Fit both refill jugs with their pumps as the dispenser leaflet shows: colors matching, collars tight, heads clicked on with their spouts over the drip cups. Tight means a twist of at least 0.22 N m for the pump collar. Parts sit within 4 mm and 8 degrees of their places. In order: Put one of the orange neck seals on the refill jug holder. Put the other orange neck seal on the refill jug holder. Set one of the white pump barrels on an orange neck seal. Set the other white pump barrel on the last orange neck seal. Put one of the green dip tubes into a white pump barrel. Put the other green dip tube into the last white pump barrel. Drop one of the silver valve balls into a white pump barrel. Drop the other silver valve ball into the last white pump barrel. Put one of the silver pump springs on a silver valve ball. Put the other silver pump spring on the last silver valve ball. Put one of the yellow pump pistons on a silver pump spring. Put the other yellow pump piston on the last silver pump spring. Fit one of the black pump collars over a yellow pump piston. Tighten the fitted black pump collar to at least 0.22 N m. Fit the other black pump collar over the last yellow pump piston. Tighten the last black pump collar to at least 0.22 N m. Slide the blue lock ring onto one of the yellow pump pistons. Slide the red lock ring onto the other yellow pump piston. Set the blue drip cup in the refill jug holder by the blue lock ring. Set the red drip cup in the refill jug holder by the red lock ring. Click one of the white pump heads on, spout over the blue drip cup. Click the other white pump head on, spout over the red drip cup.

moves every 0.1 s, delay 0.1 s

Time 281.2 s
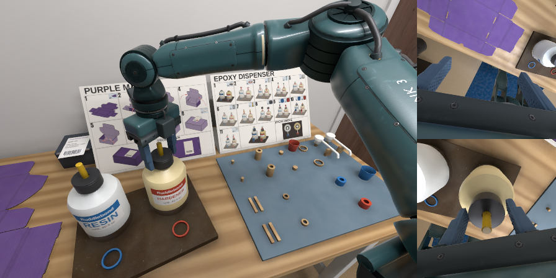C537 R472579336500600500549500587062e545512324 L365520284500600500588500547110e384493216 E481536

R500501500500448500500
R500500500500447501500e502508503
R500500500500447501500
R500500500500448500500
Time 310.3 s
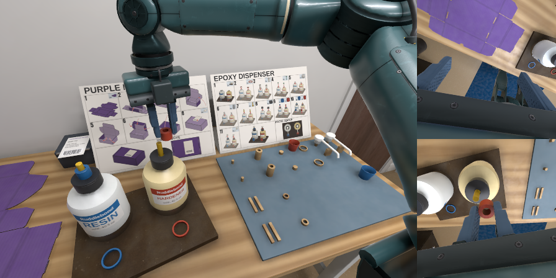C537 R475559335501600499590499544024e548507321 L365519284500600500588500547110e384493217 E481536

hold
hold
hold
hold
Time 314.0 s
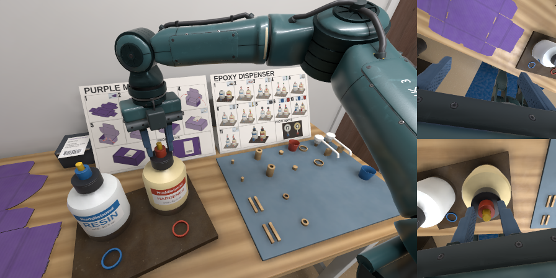C537 R472571336500600500590500544036e545512323 L365519284500600500588500547110e384493217 E481536

R509473501500501501500
R525476503501502501500
R540486506502503500503e539491496
R549497507502504500500e547496495
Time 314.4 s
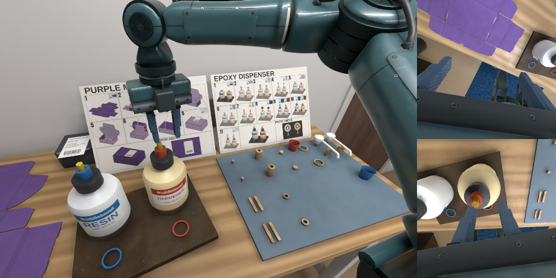C537 R482562337499600502591500542039e556508322 L365519284500600500588500547110e384493217 E481536

R552506507502504500500e551503494
R552511508502504500500e551508492
R552512508503505500504
R552514507503505500500
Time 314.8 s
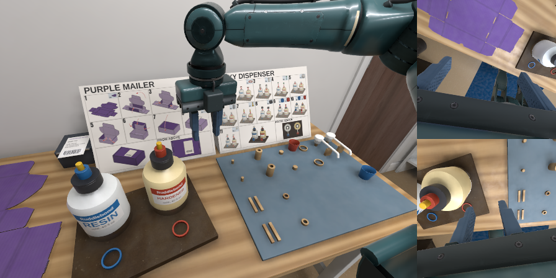C537 R501565340498600505593499537043e572509320 L365519284500600500588500547110e384493217 E481536

R552515507502504501500
R551515507502504500500
R551515507502504500503e542518479
R551516507503504500500e541518475
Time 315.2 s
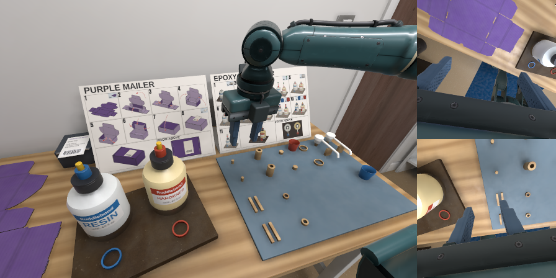C537 R524571343498600509595499531046e593517313 L365519284500600500588500547110e384493217 E481536

R551515507503504500500e538520473
R551515507502504500500
R551516508502505500504
R551516508503505500500
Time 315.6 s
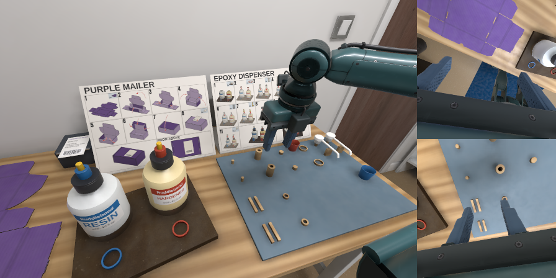C537 R549579347498599514597499524050e614529299 L365519284500600500588500547110e384493217 E481536

R551515507503504500500
R551515507503504501500
R551515507503504501504
R551515507502504500500
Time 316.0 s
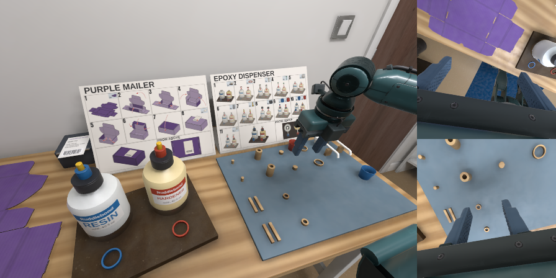C537 R572586350497598518598500518054e623540284 L365519284500600500588500547110e384493217 E481536

R551515508502505500500
R551515508503505500500
R551516507503504500500e506517476
R551516507503504500500
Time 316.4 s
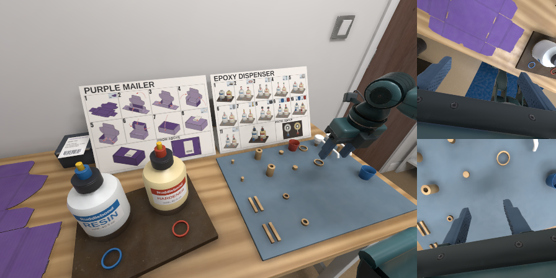C537 R595593353498598522599499511054e627547273 L365519284500600500588500547110e384493217 E481536

R551515508503504501500
R551516507503505500500
R548515507503504500500
R544515507e500504497
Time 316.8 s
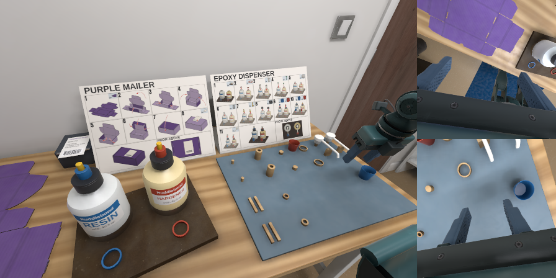C537 R614599355499597525600500505054e628550268 L365519284500600500588500547110e384493217 E481536

R538513506
R529510504
R518507502
R508502501
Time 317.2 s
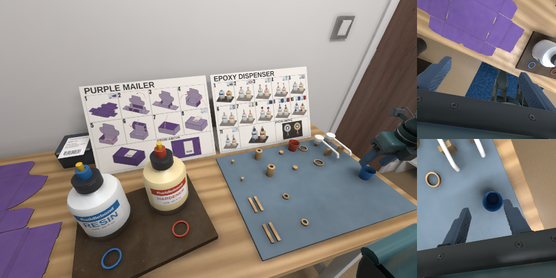C537 R629604357499597526600500505054e628551268 L365520284500600500588500547110e384493217 E481536

hold
hold
hold
R501510501
R502519501500501499500
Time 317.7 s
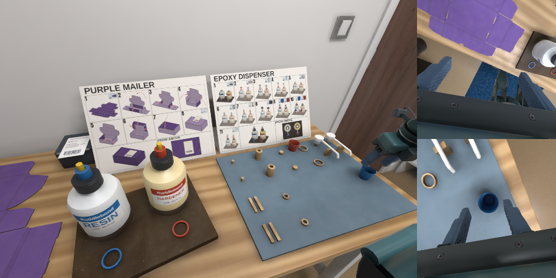C537 R630605357499597526600500505054e628551268 L365520284500600500588500547110e384493217 E481536

R501520502
R500516503
R500510502
R500505501
